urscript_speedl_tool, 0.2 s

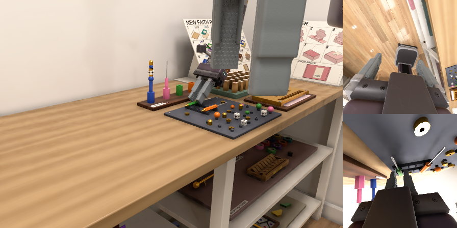R 87 276 939, -49 71 -51, 72 0 -69, 22. L 66 49 273, 0 100 0, -15 0 99, 94. Base. Camera 303, 1 33 94, 100 -3 0

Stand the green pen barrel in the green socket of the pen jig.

speedl(in_tool([0.001, -0.001, 0.002, -0.01, 0.00, 0.01]), a=5) # right
rq_move(239) # right
speedl(in_tool([0.000, 0.000, 0.000, 0.00, 0.00, 0.00]), a=5) # left
rq_move(0) # left
set_base([0.000, 0.000, 0.00])
